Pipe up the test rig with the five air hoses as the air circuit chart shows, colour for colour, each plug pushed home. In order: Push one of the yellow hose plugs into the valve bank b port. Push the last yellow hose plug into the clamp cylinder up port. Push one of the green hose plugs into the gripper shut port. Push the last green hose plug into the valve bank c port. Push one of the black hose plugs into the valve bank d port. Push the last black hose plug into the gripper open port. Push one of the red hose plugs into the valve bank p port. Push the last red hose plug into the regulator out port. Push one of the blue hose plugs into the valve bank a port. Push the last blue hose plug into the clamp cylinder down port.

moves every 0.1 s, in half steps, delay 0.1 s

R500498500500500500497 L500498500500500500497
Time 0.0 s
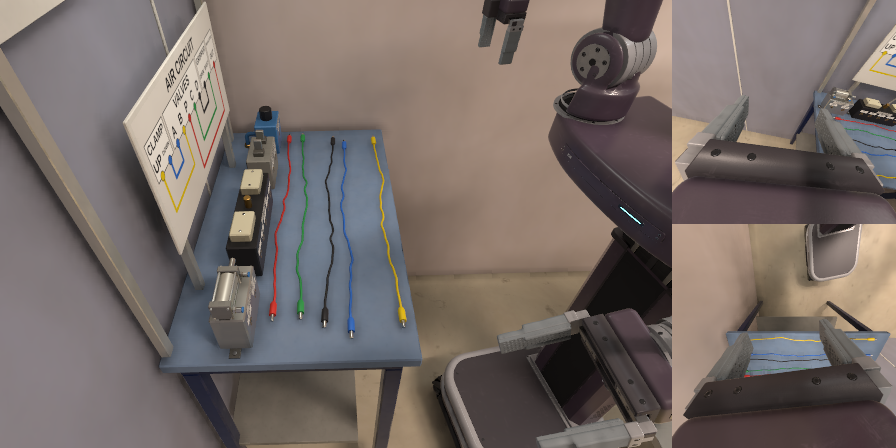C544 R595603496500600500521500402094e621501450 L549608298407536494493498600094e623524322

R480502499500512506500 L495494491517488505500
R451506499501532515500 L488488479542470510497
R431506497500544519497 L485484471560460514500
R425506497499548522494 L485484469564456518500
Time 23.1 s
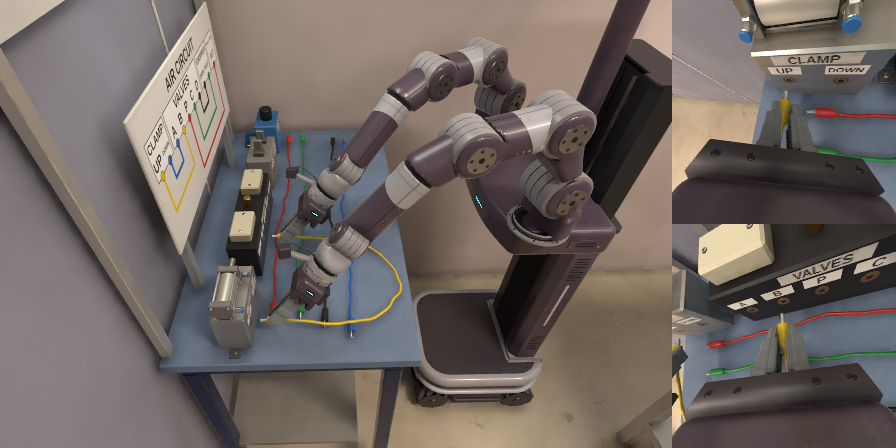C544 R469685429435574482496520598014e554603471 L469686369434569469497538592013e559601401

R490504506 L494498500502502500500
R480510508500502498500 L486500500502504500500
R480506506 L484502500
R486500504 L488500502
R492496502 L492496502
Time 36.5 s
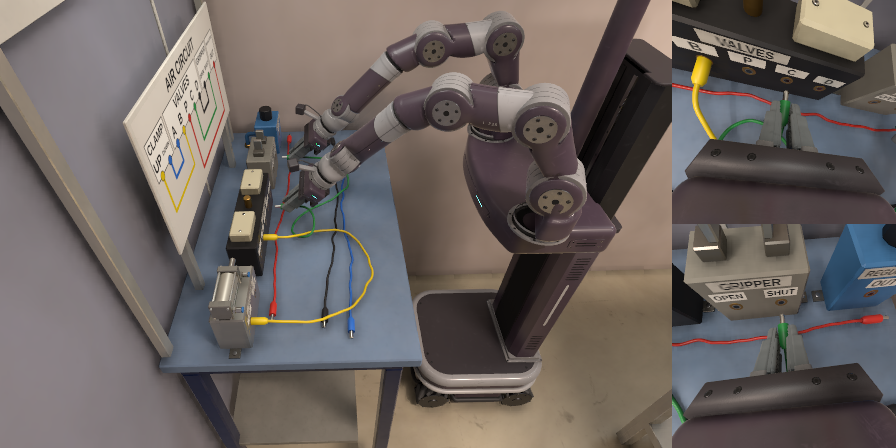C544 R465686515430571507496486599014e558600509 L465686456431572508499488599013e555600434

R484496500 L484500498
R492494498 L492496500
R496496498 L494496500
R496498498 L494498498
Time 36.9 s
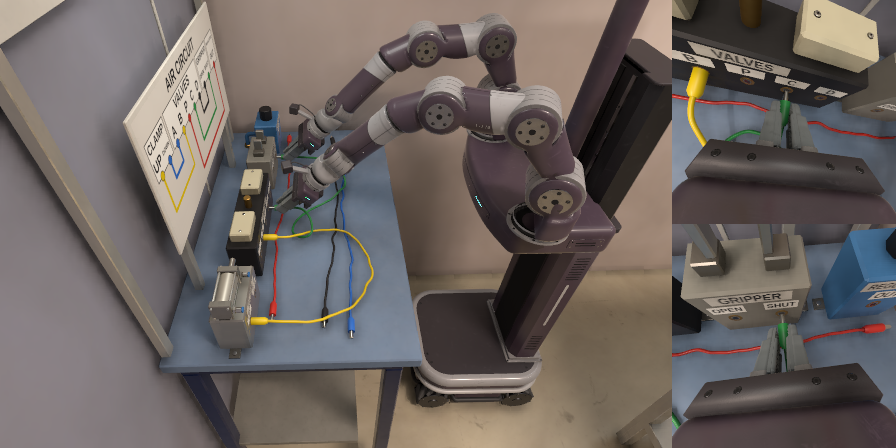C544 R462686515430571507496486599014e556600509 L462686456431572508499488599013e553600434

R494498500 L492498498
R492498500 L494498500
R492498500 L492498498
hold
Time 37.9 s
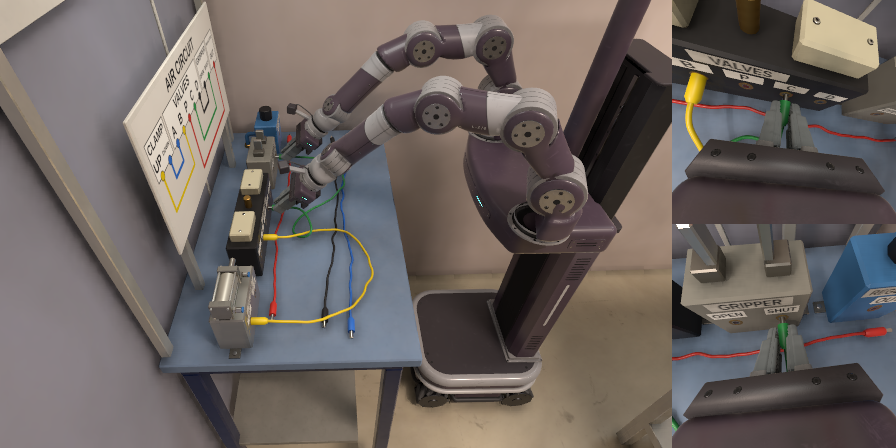C544 R459686515431572507496486599014e552600510 L460686455431572508499488599013e550600434

R470498499 L470498497
R468498499 L468500497
R470498499 L468500497
hold
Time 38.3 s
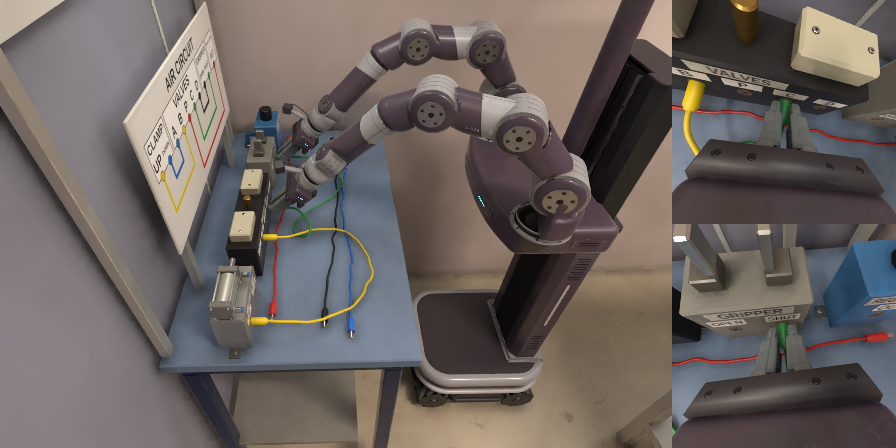C544 R457686515431572507496486599014e548599510 L458686455432573508499488599013e547600435

hold
R486498500 L486498498
R496498500 L496500498
R504498500 L502500498
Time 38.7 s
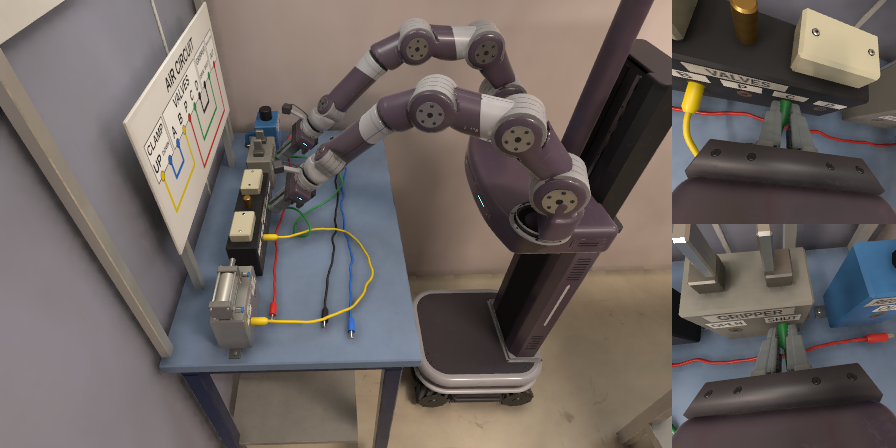C544 R457686515431572507496486599014e550599509 L458686455432573508499488599013e549600434

R508498500 L506500498
L508498498
hold
hold
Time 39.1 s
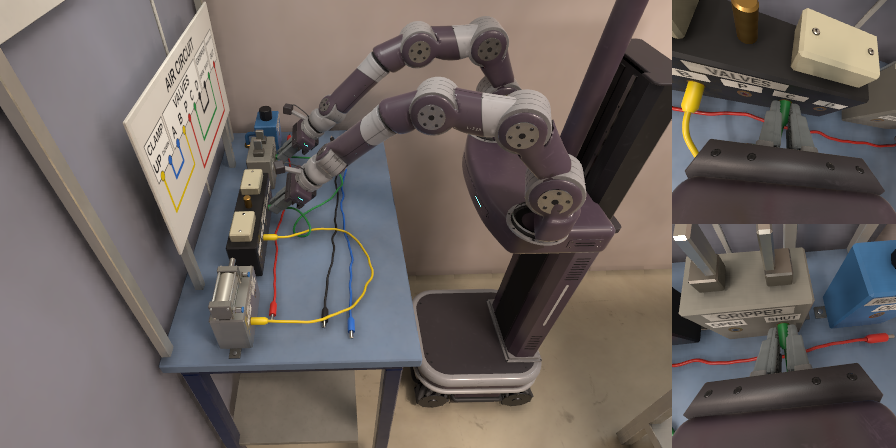C544 R457686515430571507496486599014e552600510 L458686455431572508499488599013e550601434

R508498498500500500514 L506498498500500500514
hold
hold
R502496500
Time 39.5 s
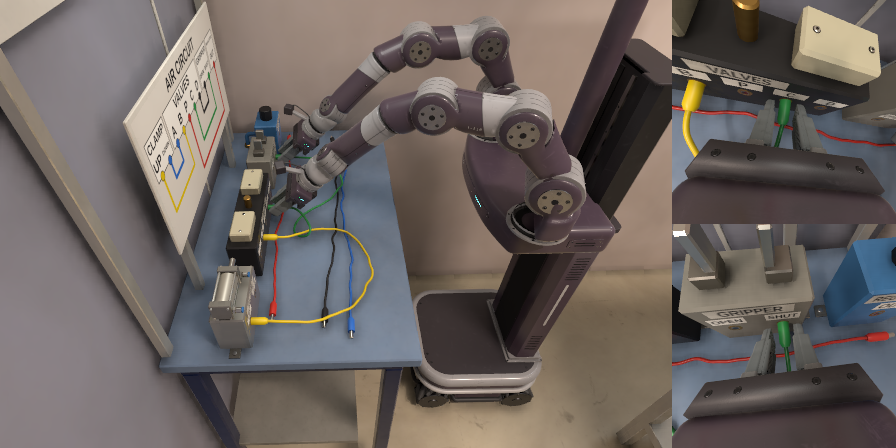C544 R458686515430571507496486599028e553600510 L459686455431572508499488599027e551601434

R504494500 L504496498
R520468500 L520470494
R536442501500502502500 L536444491500498500500
R540446505498514500500 L540446479500488498500
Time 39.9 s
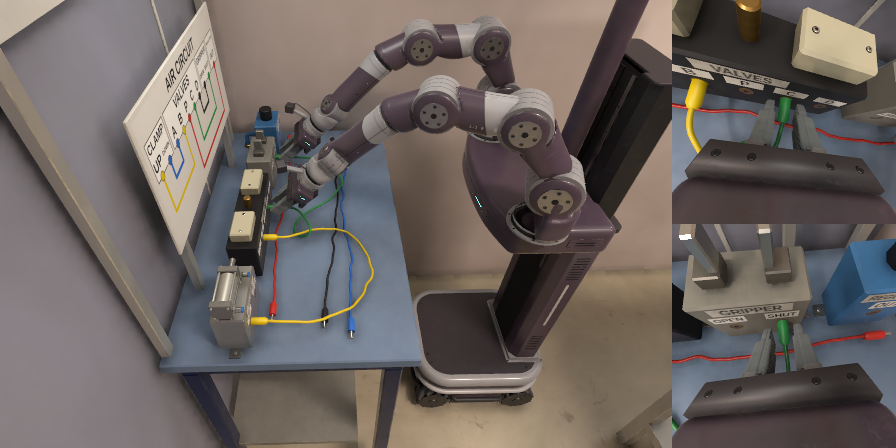C544 R461682515430571507496486599028e557594509 L461682455431572508499488599027e554595433

R532468509496526498500 L535466467500476496500
R522486514496534498500 L527484459500468494500
R520490516496536498500 L525490452500466492500
R526490518496538498500 L527492449500464492500
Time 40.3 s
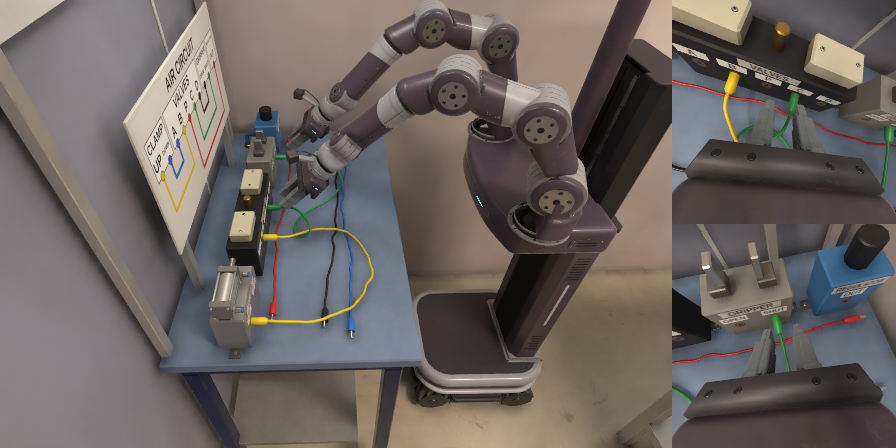C544 R467675517433572519515489598028e557586507 L467675448432574496481488598027e558588433

R530490521496538498500 L531492449498464492500
R528490519496538498500 L531494449498464494500
R526494518496538498500 L529494449500464494500
R526496518496538498500 L529496447500464492500
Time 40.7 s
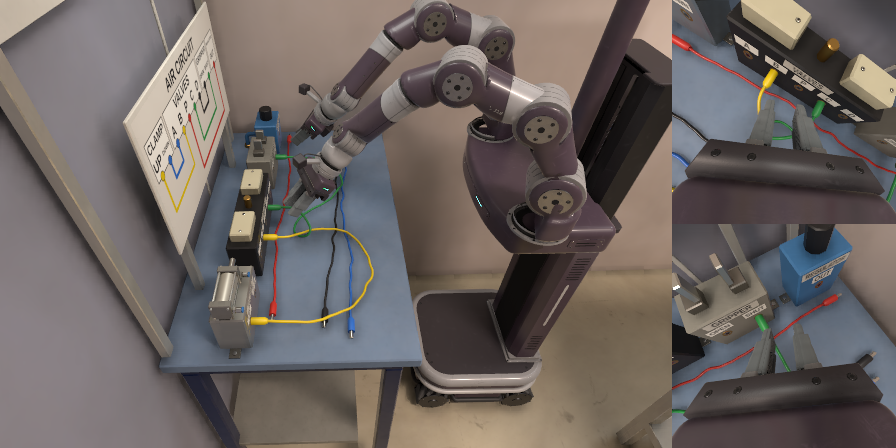C544 R472673521441573534541491591028e557583505 L473674437439576480457489590027e559585432

R528496519496538498500 L529494447498464492500
R528496519494538498500 L531496447498464494500
R526496518494538498500 L529498449500464494500
R526500516496536498500 L527500451500464494500
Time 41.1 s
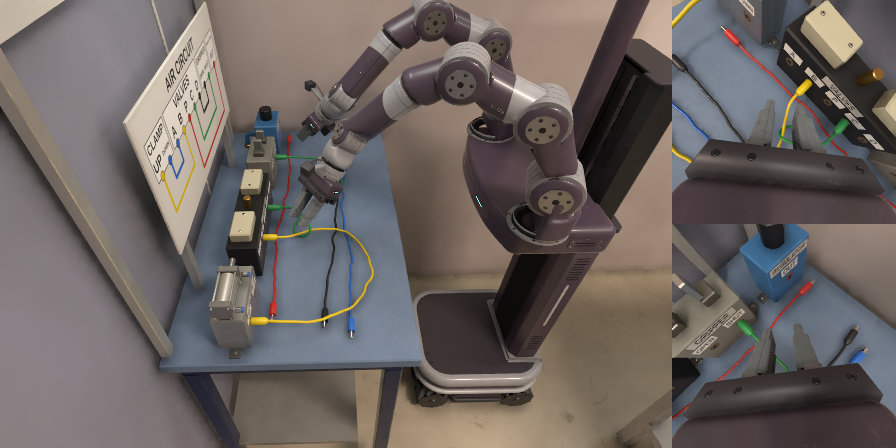C544 R478673525453576546564494576028e556582503 L479673426450579465435492575027e559583430

R526502516496536498500 L525500450498464494500
R528504519498538500500 L527502449496462494500
R530504519500538502500 L527504447494464496500
R532508521502536502500 L525506446494464498500
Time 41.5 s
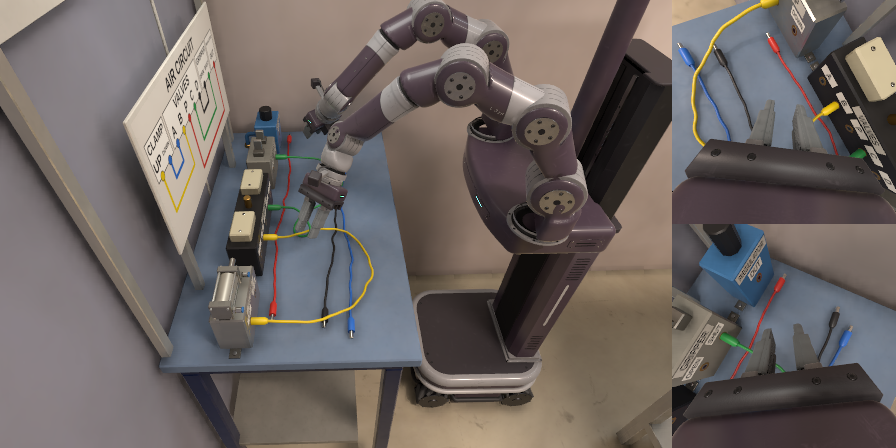C544 R483673529467577555583495556028e554583502 L484673415464580452417496556027e557584429

R532512521502536504500 L523506446492464500500
R532516521502536504500 L523510448492466500500
R532516521504536504500 L523512448492466500500
R534518521504538502500 L523512446492466500500
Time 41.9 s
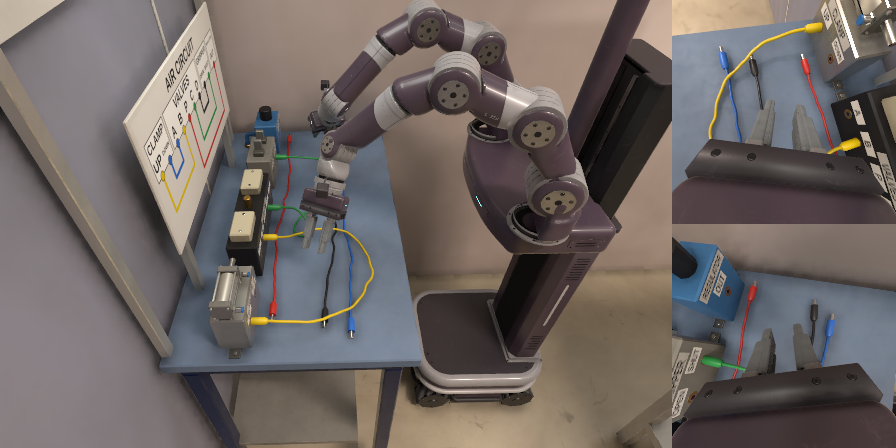C544 R490676534481575563595497532028e551587502 L488675404478578441406498533027e554588427

R534520521502538502500 L523514444492464500500
R532520519502536504500 L521514446492466498500
R530520517504534504500 L521512450492468498500
R520512510502522502500 L515508468494480500500
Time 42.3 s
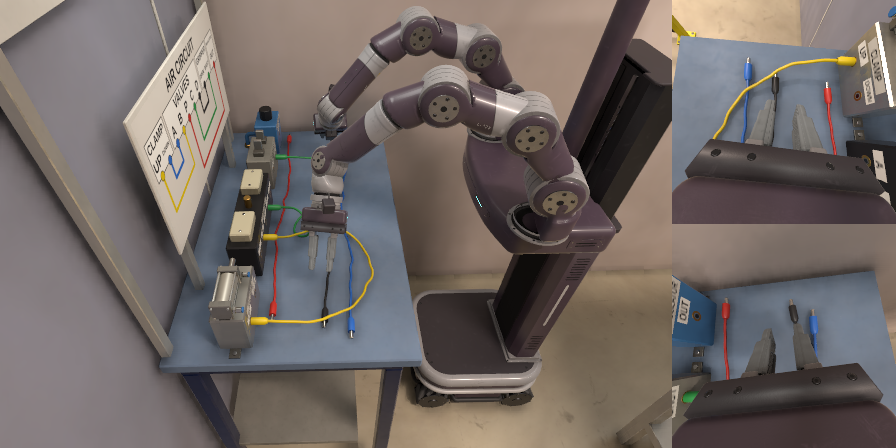C544 R496681538497573568600499505028e548592503 L493679392495574433400500508027e549593423

hold
R504498502
L504496502
hold
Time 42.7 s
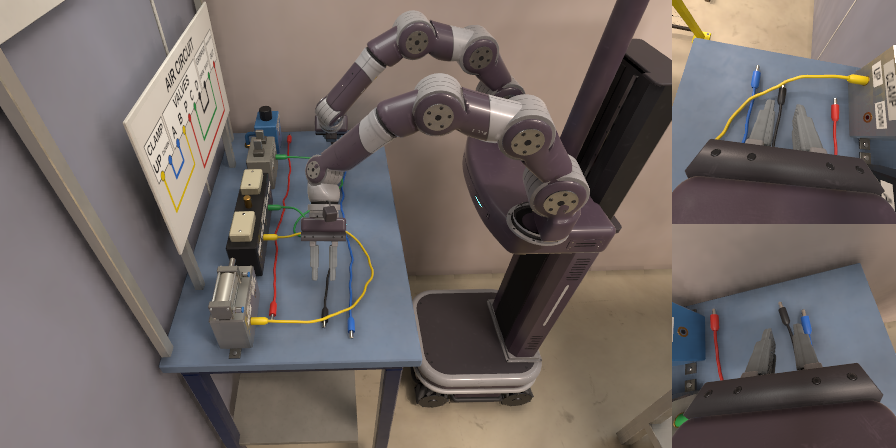C544 R498682539501573568600500499028e547592503 L494679390499573431400500502027e548594423

hold
L500500500
R500500500 L500500500
hold
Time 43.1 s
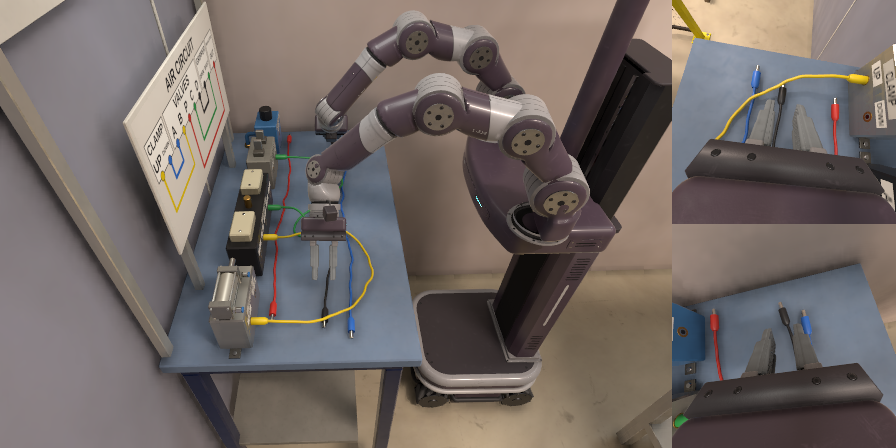C544 R498682539501573568600500499028e547592503 L494680390499573431400500502027e548594423

hold
hold
R504518520500490500500 L502522482
R505538540500480500500 L503546464
R505546546500476500500 L503556458
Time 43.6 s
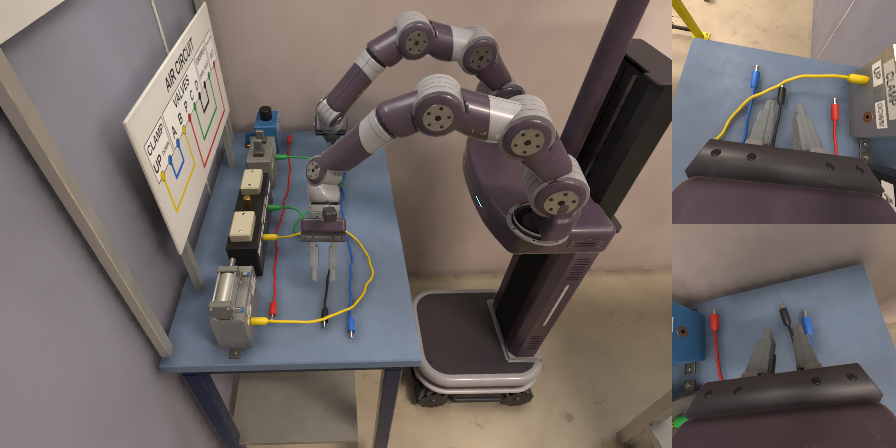C544 R498685542498573568600499503028e547593505 L494683387499573431400500502027e546597421

R503542542500478502500 L503554458502498502500
R503536534 L503544464
R502526524 L502530474
R500518516 L502520482
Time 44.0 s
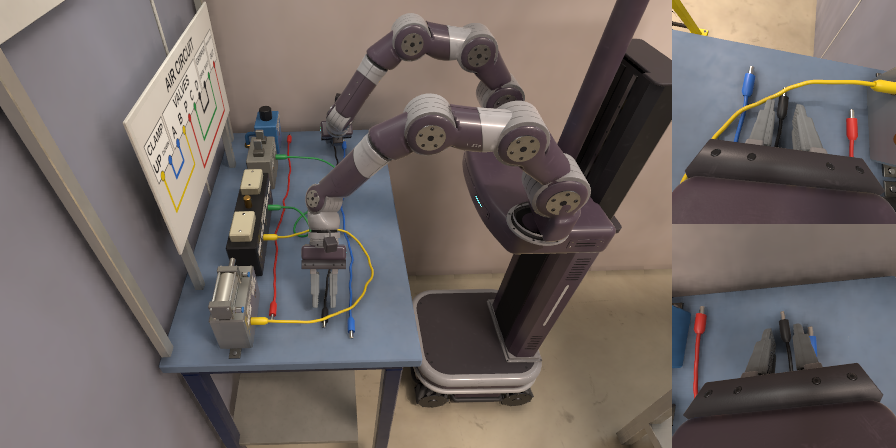C544 R498694550490573567599500515028e546597510 L494693379499573432400500501027e544603417

R502512508 L500514490
R502506502
hold
hold
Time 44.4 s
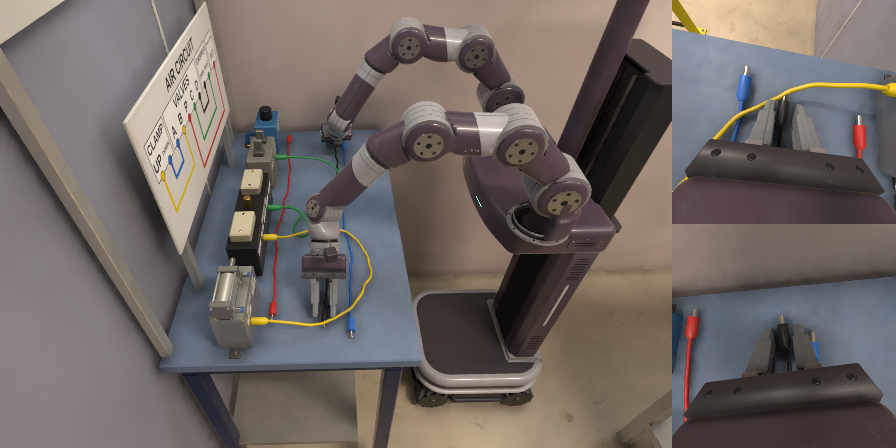C544 R498696551489573568599500515028e545598511 L494696378499573432400499501027e543604416

R502502502500498500472 L502502498500500500473
hold
hold
hold
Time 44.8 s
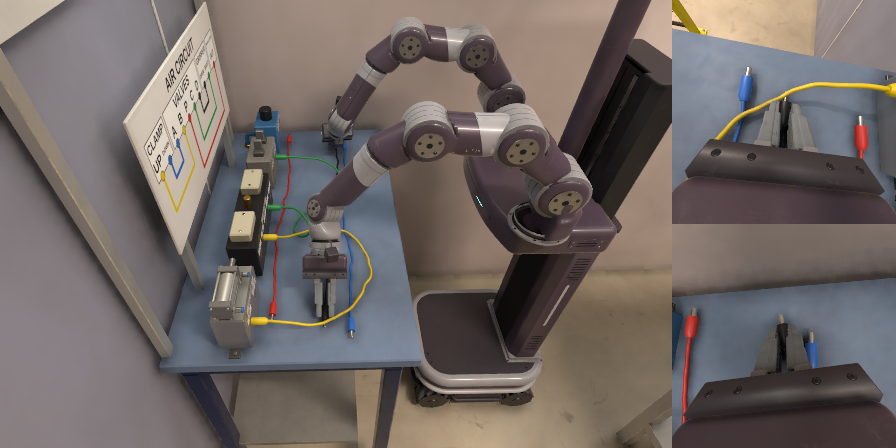C544 R498696551489573568599500516014e546598511 L494696378499573432400500501013e543604416

R500502500
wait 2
R498470494498496502500 L498466508500508502500
R496440486498490502500 L496434518502514502500
R496434476496482502500 L497430536506522504500
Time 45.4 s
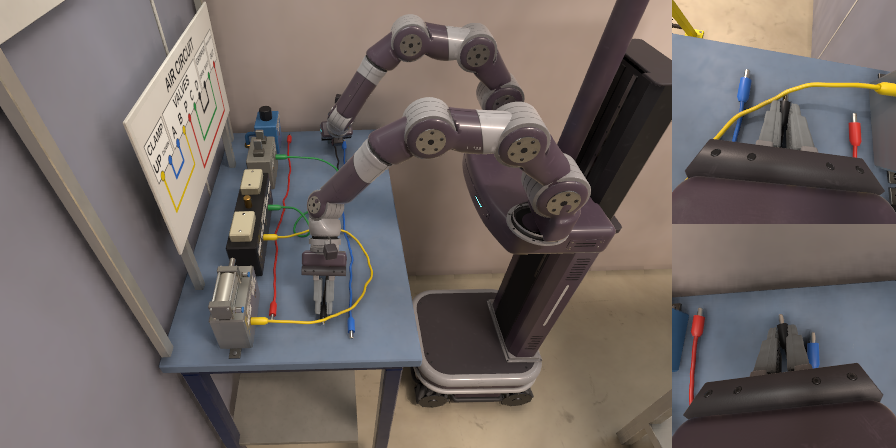C544 R497690550486573566598501520014e549593510 L493689379495574433400499506013e546598417

R493448470494474500500 L495450554508528504500
R485462462492470500500 L491466566510532504500
R479472458490468502500 L485474572512534504500
R477474456490468502500 L485478576512534504500
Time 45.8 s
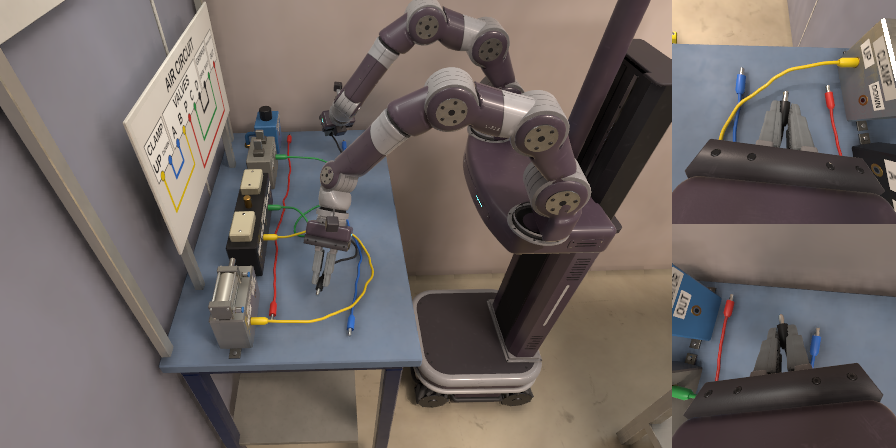C544 R494681542472577558592503540014e555585508 L491681393478577441404494529013e554588421

R479474456492468502500 L489478576512536504500
R481476456492468502500 L491478576512536504500
R481478452490466502500 L488478580512534504500
R479480452490466502500 L487480578512534504500
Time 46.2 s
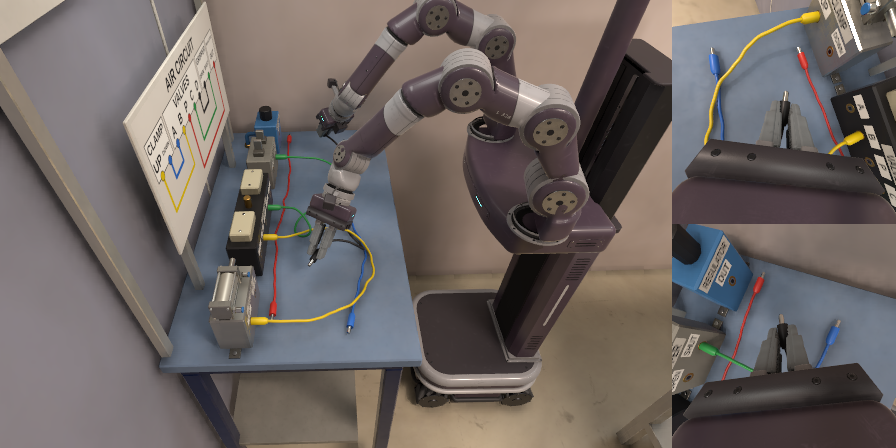C544 R489677533459580544579507560014e560580507 L488677410461581455415489552013e560582425

R479484454490468502500 L485484578512534504500
R479488454490468502500 L485488578512534504500
R479490454492466502500 L485492578512536504500
R481494454494466504500 L483494578510536506500
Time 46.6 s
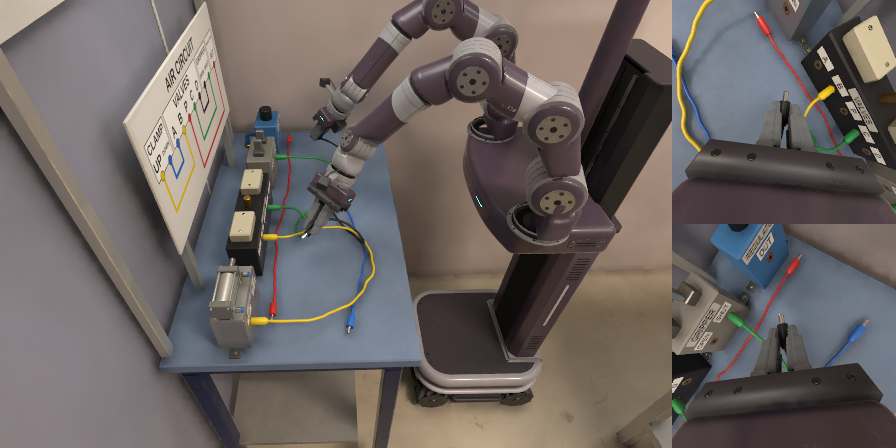C544 R484674523449582528562512577014e561577507 L484674427450582473432482571013e563580428

R479498454496468508500 L481496578508536510500
R479502454496468510500 L478502580508536512500
R481506456496468510500 L479506576506534512500
R481510456496468510500 L477510578506534512500
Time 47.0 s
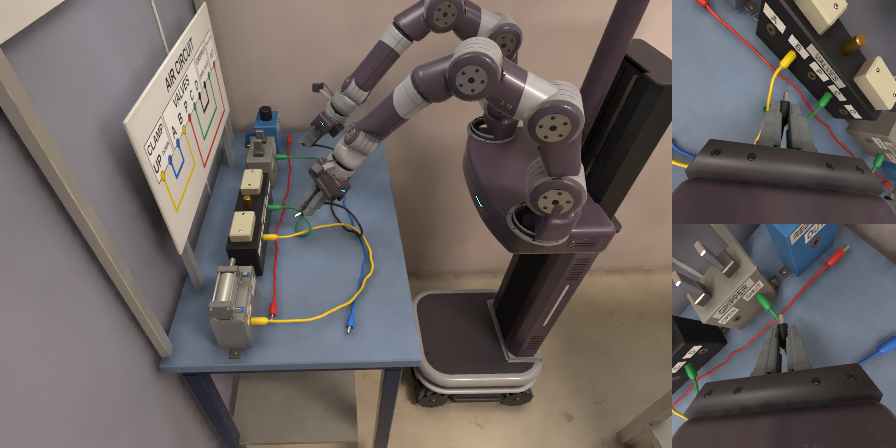C544 R479675513440579512541518589014e563580507 L480675443440579491454474585013e563582431

R481514454496466510500 L474512580506534514500
R481516454496466510500 L474514580506534514500
R481518456498468510500 L475514578506534514500
R477520460498472510500 L473518569506534512500
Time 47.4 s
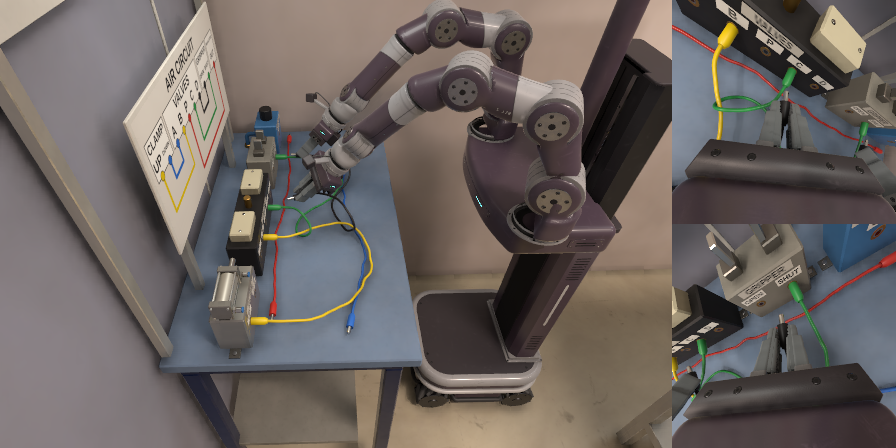C544 R474679503434575495517522596014e565591507 L474678461433573511479468592013e562591435

R475522470496476508500 L469524557506530510500
R472528481496482506500 L465528533506522508500
R472530491498488504500 L468530511506516506500
R482516498500494502500 L480518500
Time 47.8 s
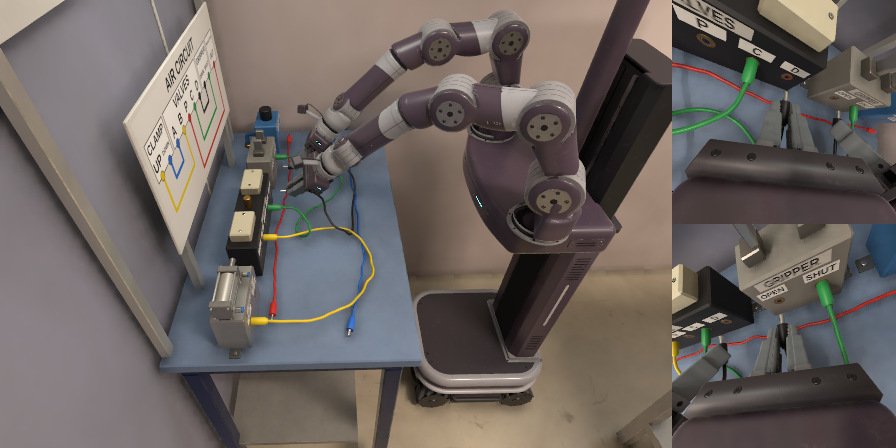C544 R467685498432572483502524597014e561601508 L467685470433569525498464593013e558603435

R496504500
hold
hold
L500500498
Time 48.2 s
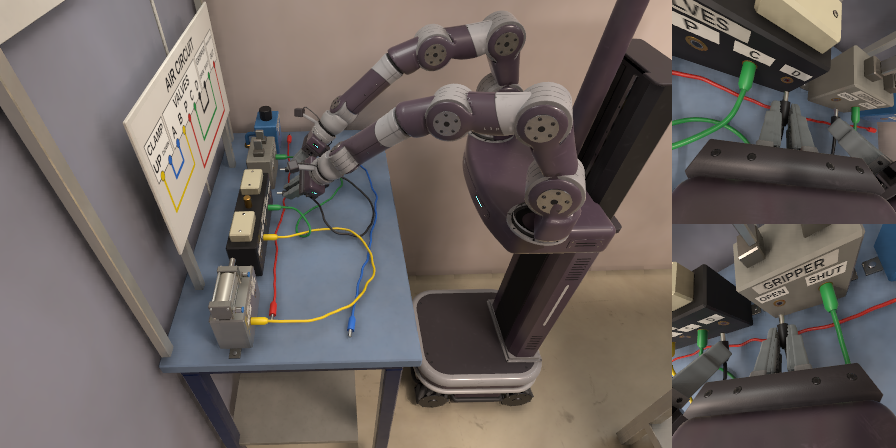C544 R467686498432571483501524597014e561602508 L466685469432569526499463593013e558604434

R500500500
R496500500 L496500498
R488500500500498500500 L488500498498498500500
R484500500 L482502500
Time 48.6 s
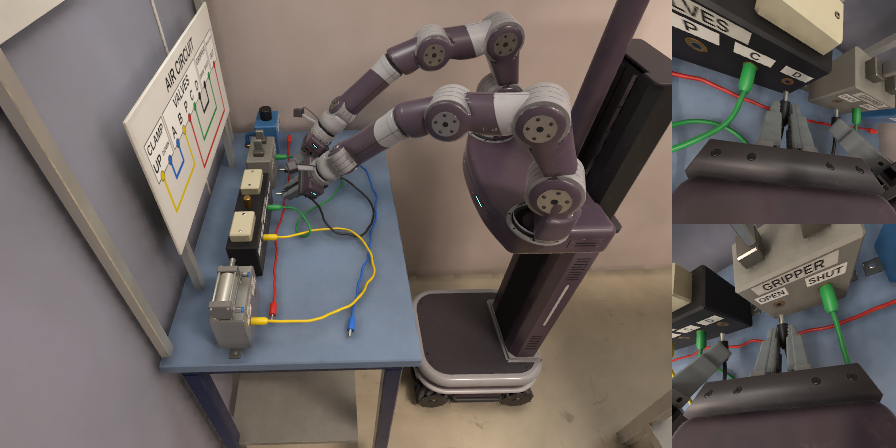C544 R465686498432572483501524597014e559602509 L465686469432569525498464593013e556605435

R486500500500498500500 L484502500
R490498500 L490500498
R494496500500500502500 L494496498
R494496500 L496496500
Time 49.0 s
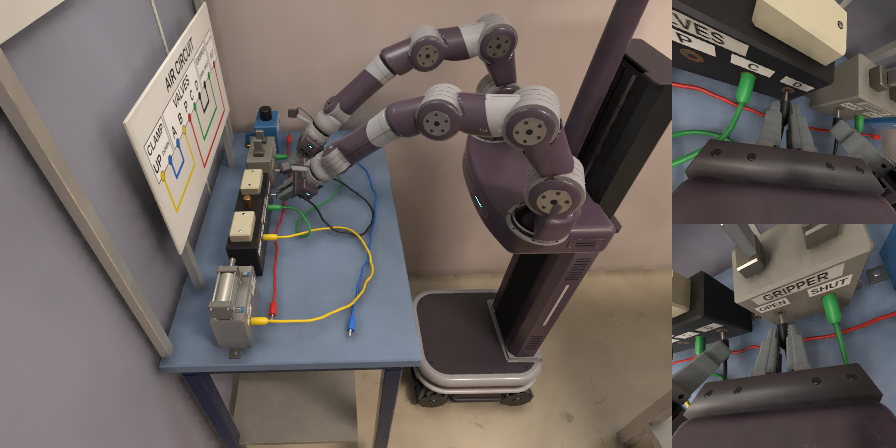C544 R462686498433572482500524597014e557603509 L461686469432569525498464593013e554605436

R494496498 L496498500
R494498498 L494498500
R494500500 L492500498
R494500500 L494500498
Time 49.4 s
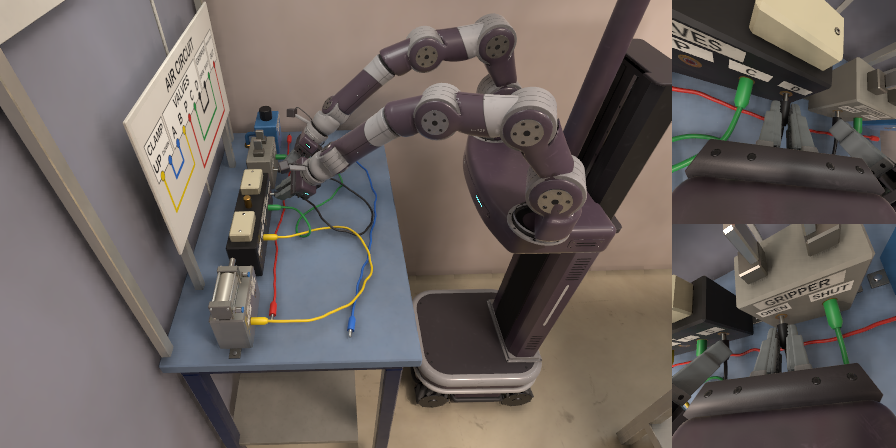C544 R461686498432571482500524597014e555603509 L460686469432569525498464593013e552605436

hold
hold
R486500500 L486500500
R476500500 L476500500
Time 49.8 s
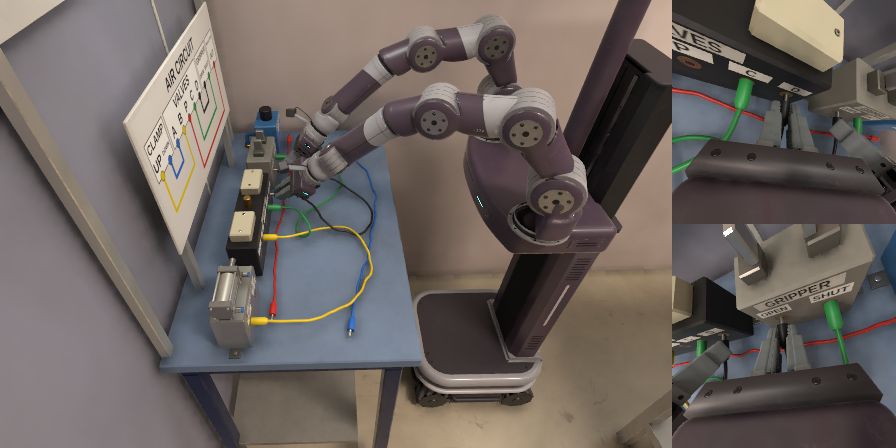C544 R460686498432571482500524597014e554603509 L460686469432569525498464593013e551605436

R472500499 L470500499
R470500499 L468500499
R468500499 L468500499
R470500499 L470500499
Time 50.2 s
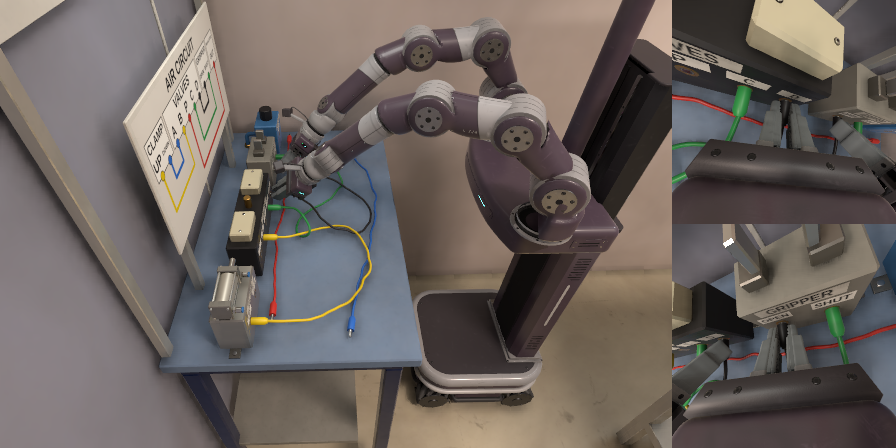C544 R458686498433572481499524597014e550603509 L458686469433570525498464593013e547604437

R476500500
R478500500 L476500500
R486500500 L484500500
R496500500 L494500500
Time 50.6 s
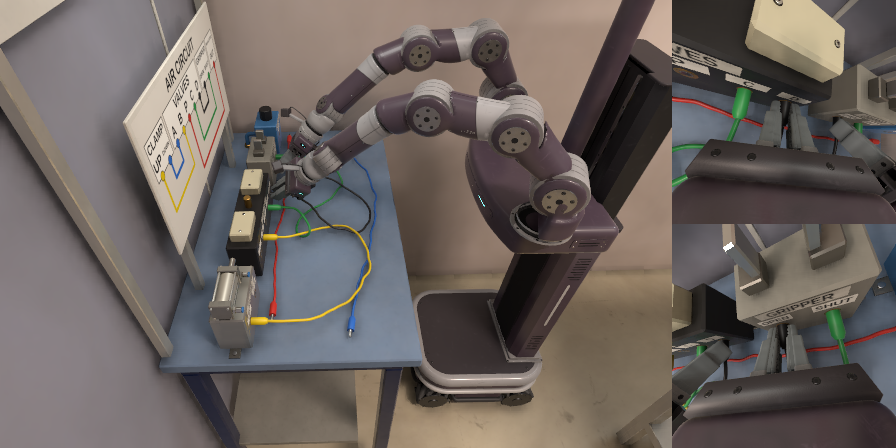C544 R458686498433572481499524597014e551603509 L458686469433570525498464593013e547604437

R502500500 L500500500
R506500500 L506500500
R506500500
hold
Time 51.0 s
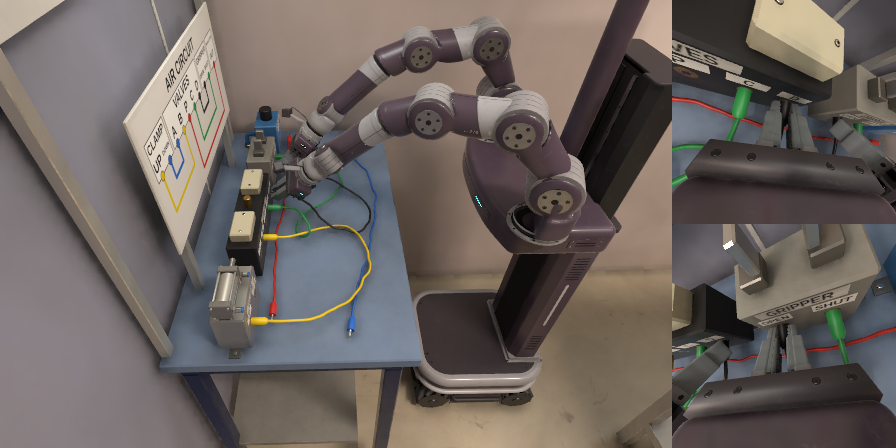C544 R458686498432571482499524597014e553603509 L458686469432569525498464593013e550605436

hold
R506500500500500500514 L506500498500500500514
hold
hold
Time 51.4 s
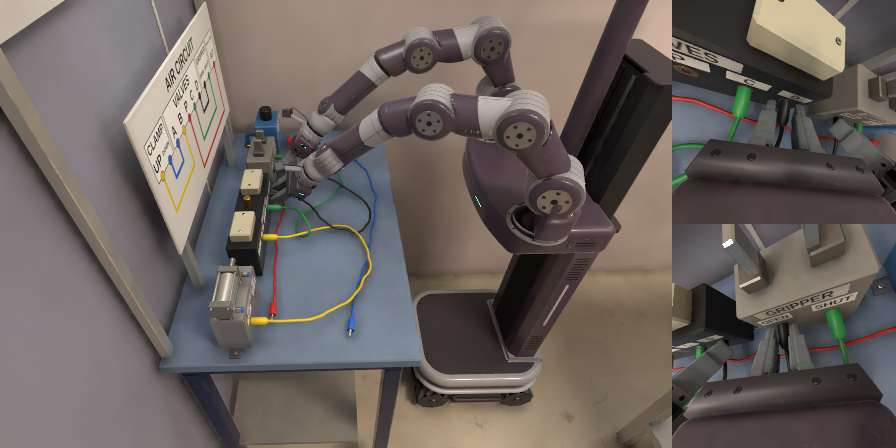C544 R458686498432571482499525597028e554604509 L458687469432569525498464593027e550605436

L502496500
R512480502 L510482494
R532450509 L528452487
R544438517500508498500 L543438471500492498500
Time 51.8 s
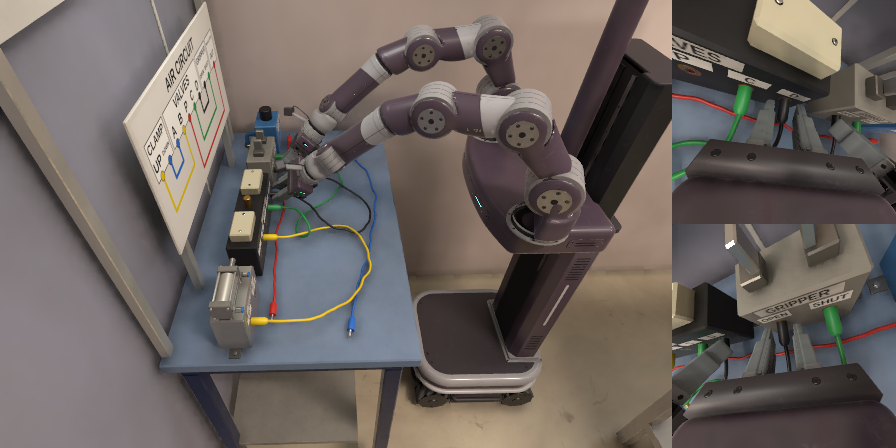C544 R461682500432571482500524597028e557599509 L460682468432569525498464593027e553601435

R542452527500522496500 L547452453498480496500
R531474535500534496500 L539474439496470492500
R527486541500538496500 L533488429496462490500
R527490543498540494500 L533494423496462490500
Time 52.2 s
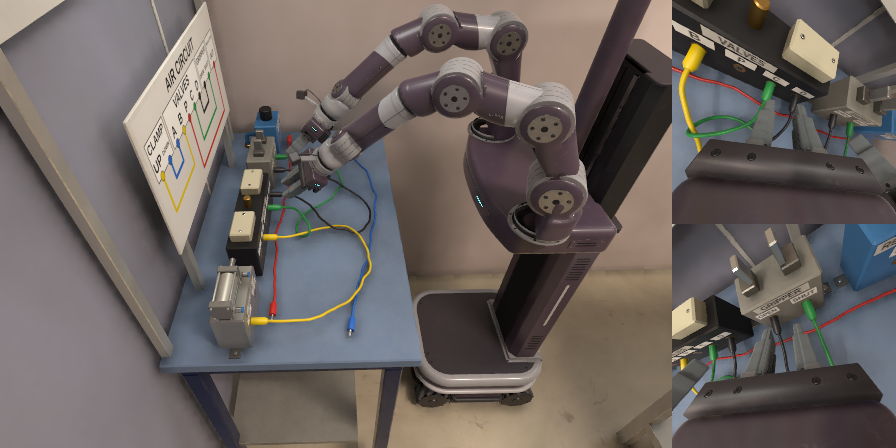C544 R468675507431572496520525595028e562589509 L468675456432572510478466591027e559589433

R531490545498540494500 L538492421496462492500
R531490545500540496500 L536492421494462492500
R529494545500540496500 L534492421494460490500
R521498544500540494500 L527498423494460490500
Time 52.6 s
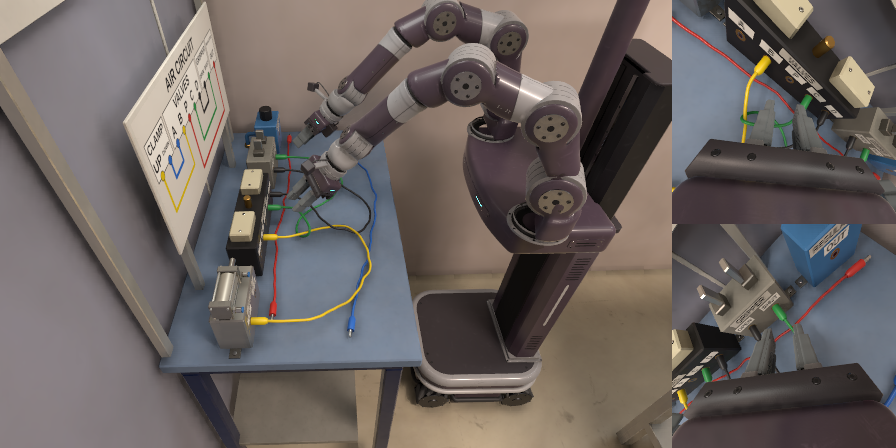C544 R474673516435575515547525585028e563583508 L475673440436576490452471583027e562582430

R515502542500540494500 L519502422494462490500
R509504542502540496500 L514504420494462492503
R503506544504540500500 L508504420492462496500
R497510548506540502500 L502506418490462500500
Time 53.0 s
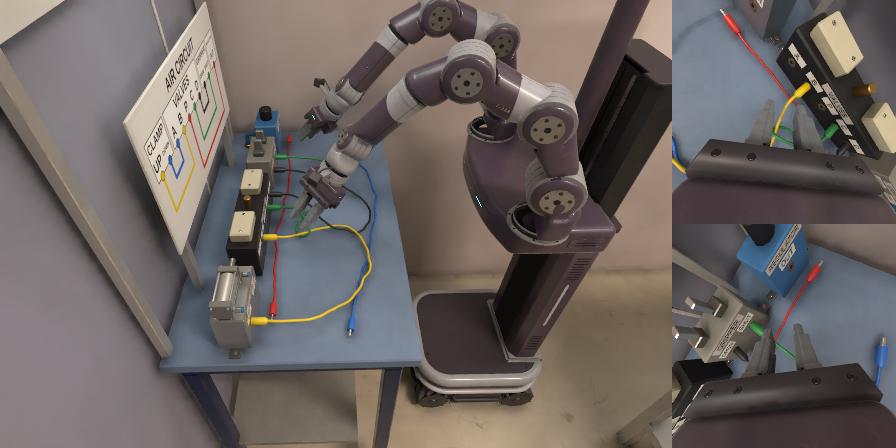C544 R476674526444576533570523567028e559582507 L478674423445578470430477568030e560582428

R489514550506540504500 L493508422488462502500
R479520550508540504500 L486512420486462502500
R471524547508540504500 L478516420486462502500
R469526547508538506500 L476518418488462502500
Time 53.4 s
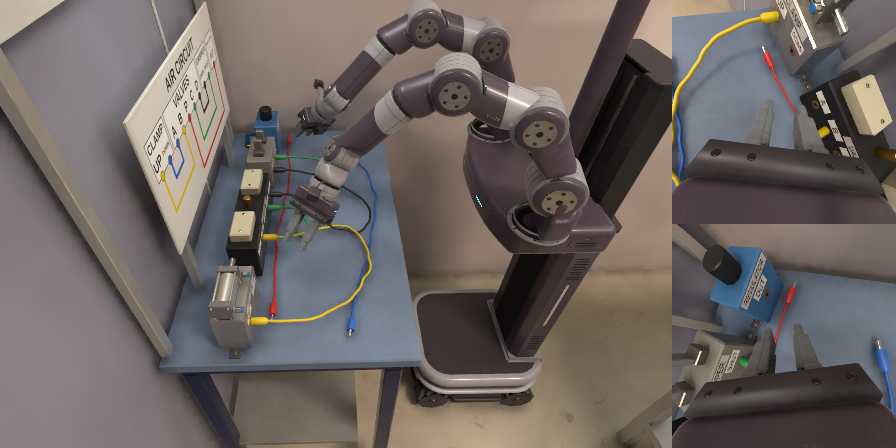C544 R472678536455573551586522546028e551590507 L475676407455574450414481548030e553589426

R469524547510538506500 L476518418488462502500
R477518536508530504500 L483514436490470502500
R490508516504516504500 L493506468
hold
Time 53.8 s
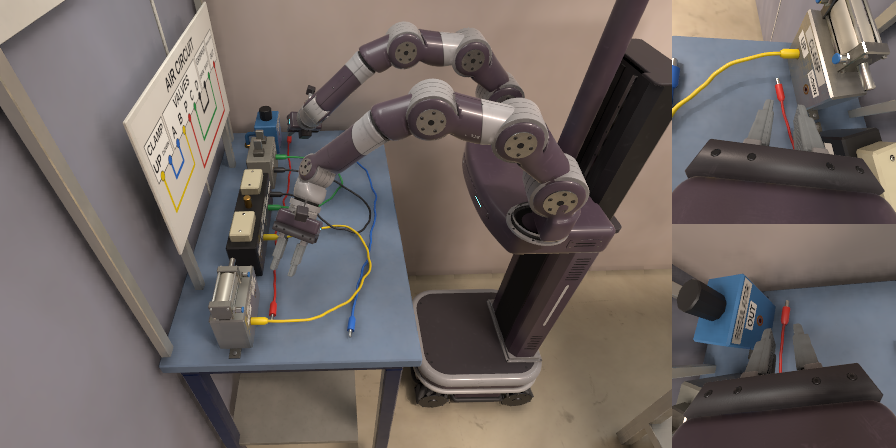C544 R466683544465569563593522528028e543600508 L470680394467571438406483531030e545597423

hold
hold
hold
hold
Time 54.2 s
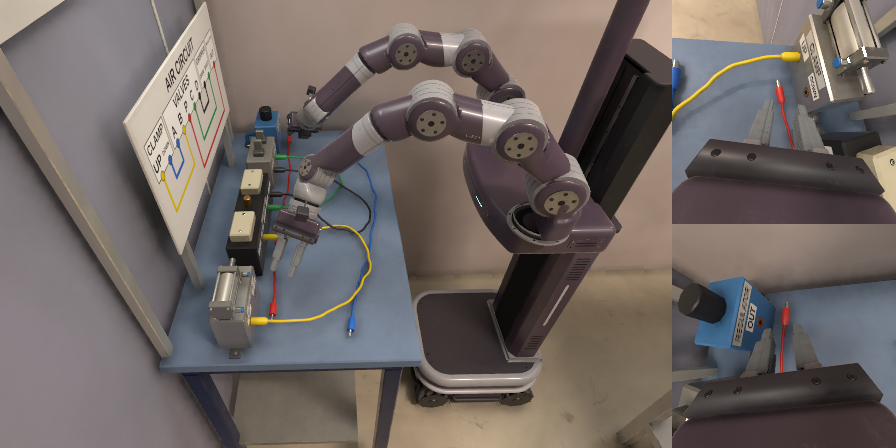C544 R467682543464569563593523528028e543601507 L470679394466570437407483531030e545597423

R502498500 L500500498
hold
hold
L502498500
hold
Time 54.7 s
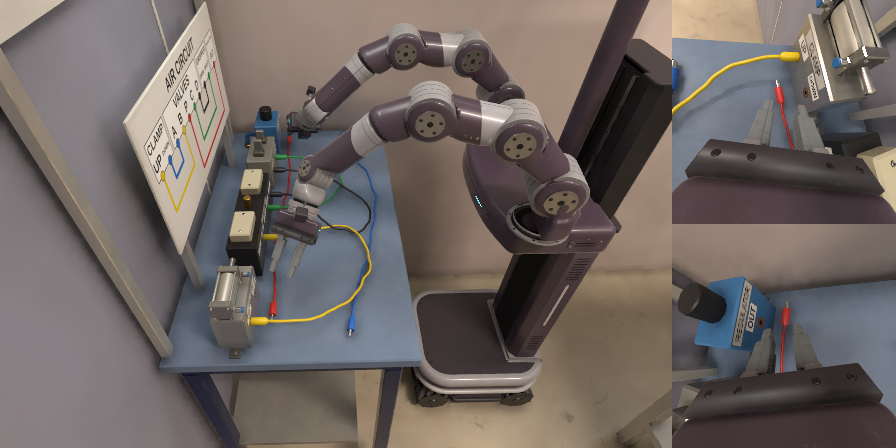C544 R467682544464569563593523528028e543600507 L470679394466570437407483531030e545598423

R500502502 L500502498
R492516518 L492520482
R481532536 L485542466
R477540542500500498500 L483552460
R479540540 L483550460
